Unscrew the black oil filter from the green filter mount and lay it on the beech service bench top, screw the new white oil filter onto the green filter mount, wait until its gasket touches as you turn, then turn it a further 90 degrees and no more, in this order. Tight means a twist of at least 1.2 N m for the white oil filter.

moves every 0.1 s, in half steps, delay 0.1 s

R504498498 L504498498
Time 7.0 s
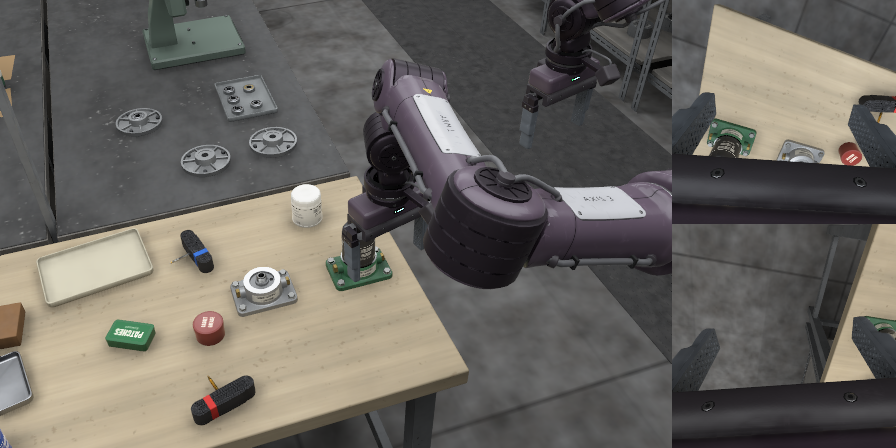C542 R590675499500600500416500445110e665578498 L518689438500600500416500446110e536609367

B501499502
B503496507
B506493514
B509490521
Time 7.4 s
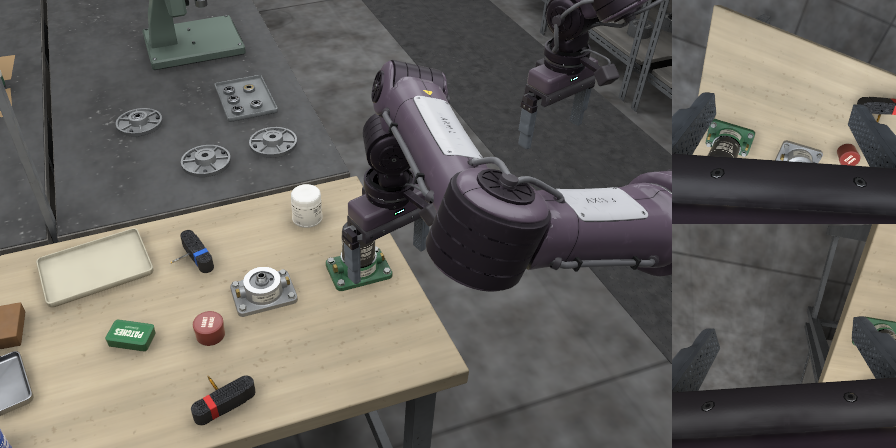C542 R589675499500600500417500444110e664578499 L518689436500600500417500444110e537609367

R504500503 B513486528
B516483535
B519480542
B521477547
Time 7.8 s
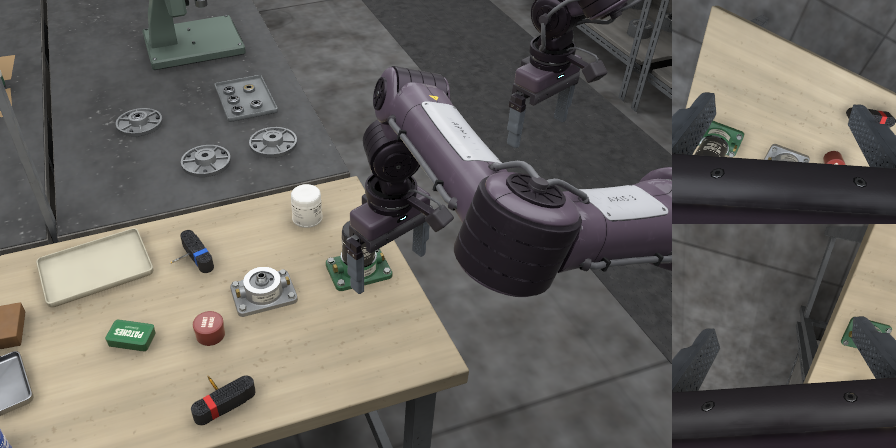C542 R583675501500600500423500436110e658578507 L518689432500600500423500437110e543609365

B524474553
B526472558
B528471563
B531469567
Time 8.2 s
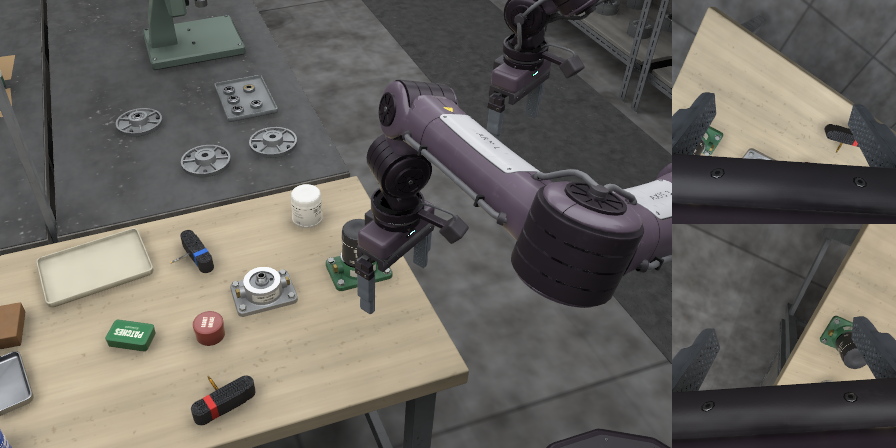C542 R572675503500600500435500424110e646578521 L520689424500600500435500424110e555609362

B533466571
B534465575
B535464577
B537463579
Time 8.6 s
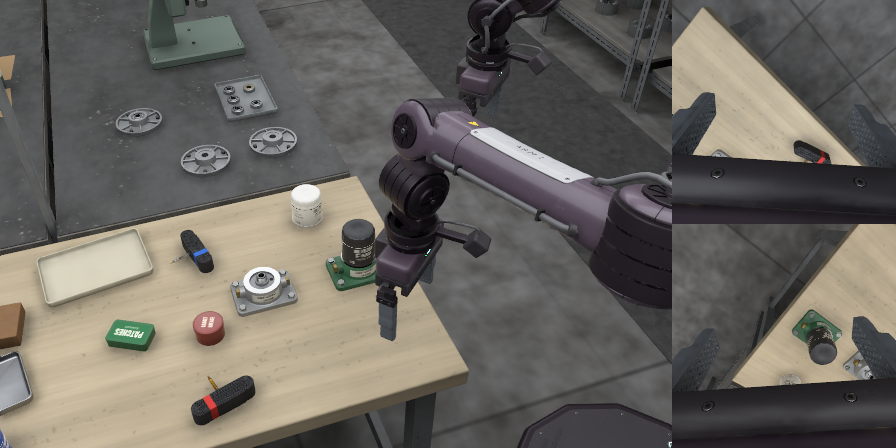C542 R557675502500600500454500411110e626578535 L524689413500600500453500412110e572609361

B537463580
B538462581
B538462582
B538462582
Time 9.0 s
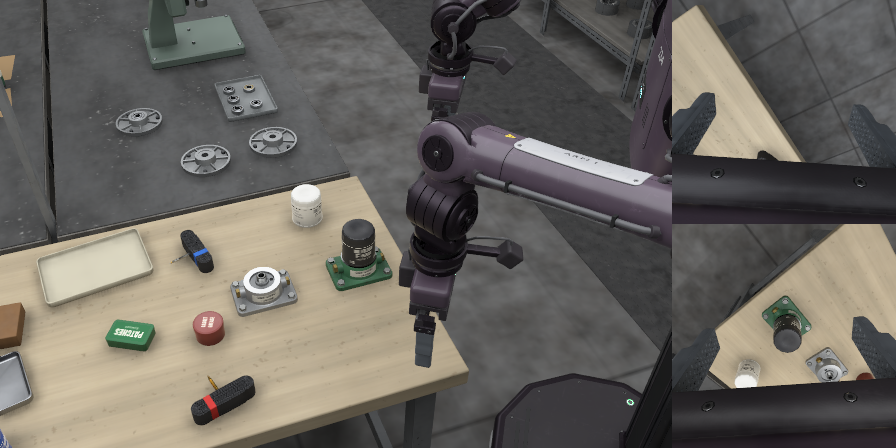C542 R542675497500600500477500403110e600578547 L532689403500600500477500403110e591609364

B537463580
B536464578
B535464577
B534465574
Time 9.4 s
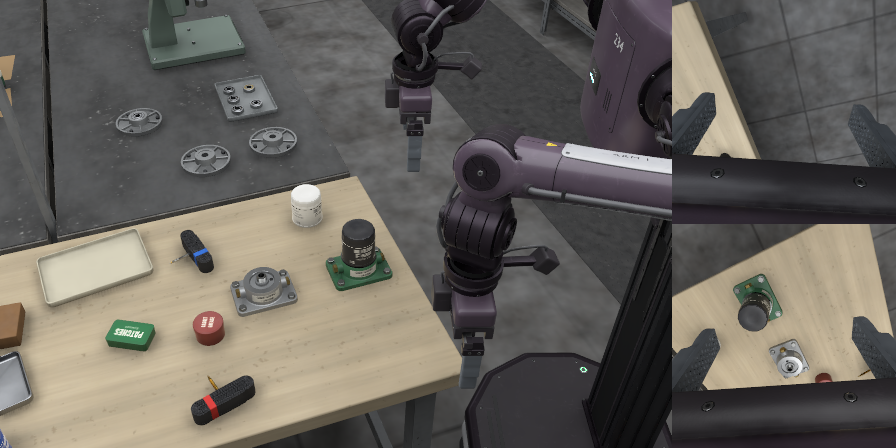C542 R528675489500600500502500400110e572578551 L542689395500600500502500400110e609609372

B532467570
B530469566
B528471562
B526473558
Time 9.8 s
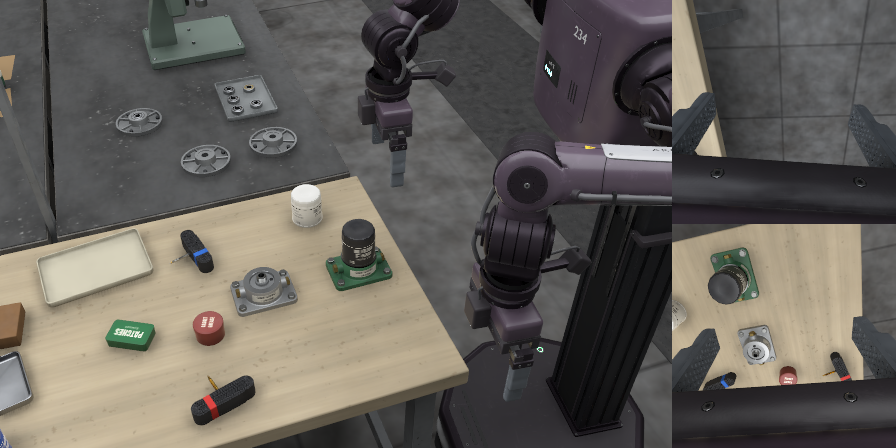C542 R518675479500600500523500403110e547578550 L552689391500600500523500403110e623609383

B524475552
B521478546
B518481540
B515483533
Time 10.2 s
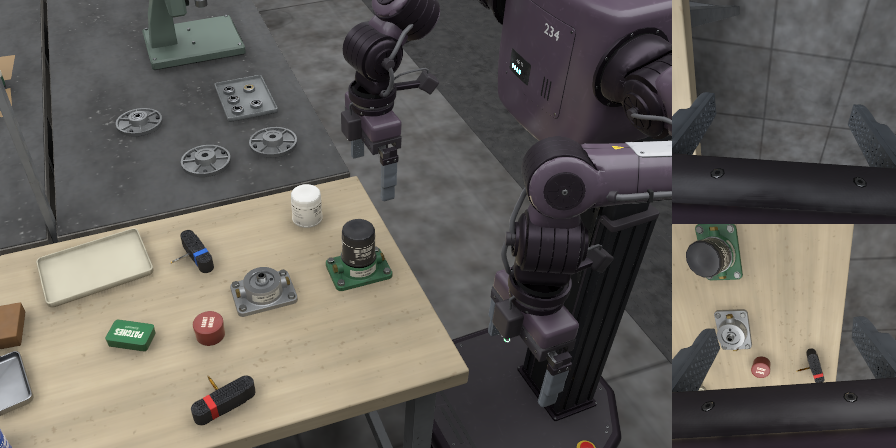C542 R512675471500600500538500408110e529578545 L559689389500600500538500407110e631610393

B512486527
B508490521
B505494514
B503497506
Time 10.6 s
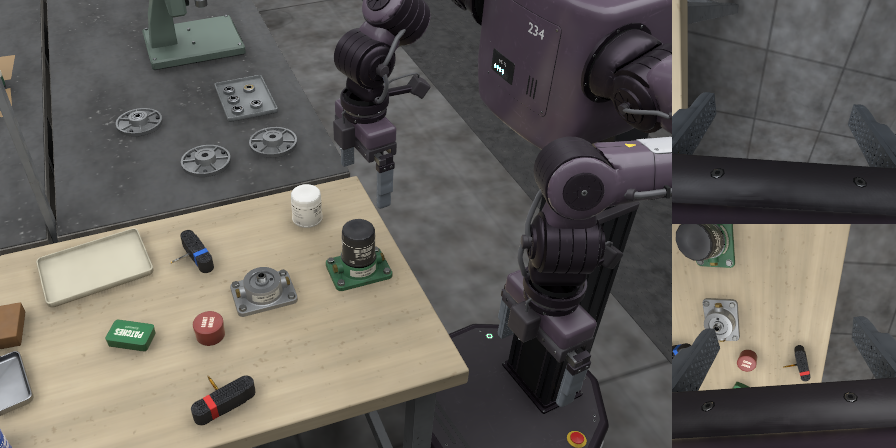C542 R510675467500600500545500411110e520578541 L563689388500600500545500411110e635610399

hold
hold
hold
hold
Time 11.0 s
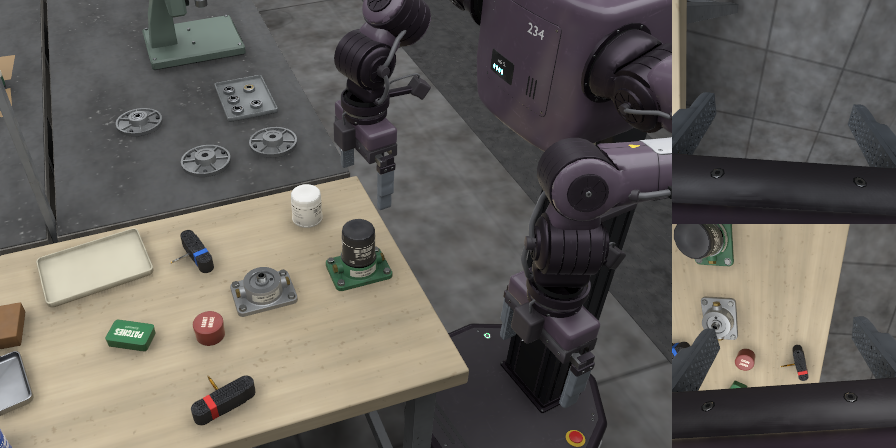C542 R510675466500600500546500411110e519578540 L563689388500600500545500411110e635609399

E489500
E465498
E432497
E400496
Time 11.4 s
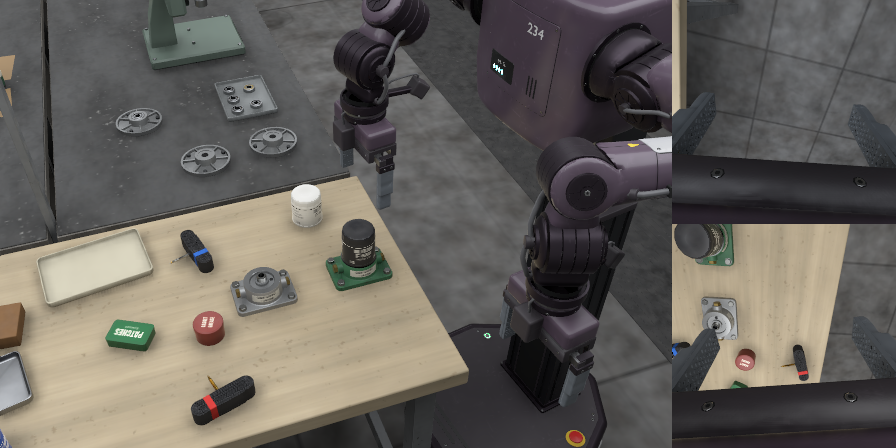C542 R509675466500600500546500411110e519578541 L563689388500600500545500411110e635609399

E377495
E367494
E371494
E388495
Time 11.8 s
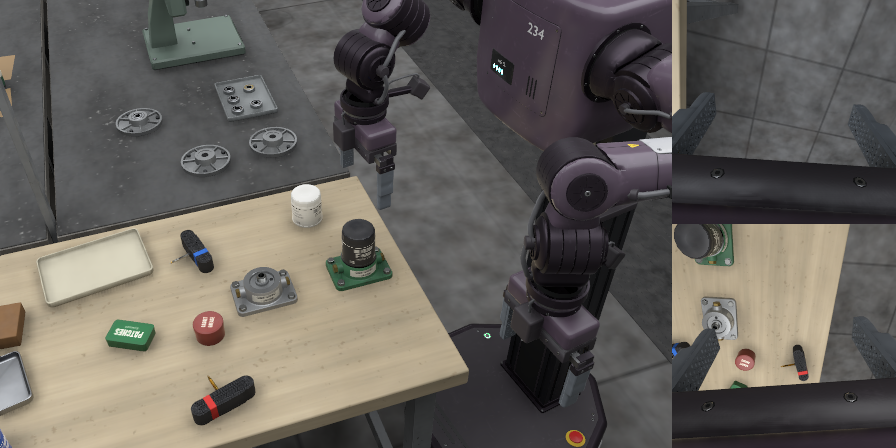C542 R510675466500600500546500411110e519578541 L563689388500600500545500411110e635609399

E418497
hold
hold
hold
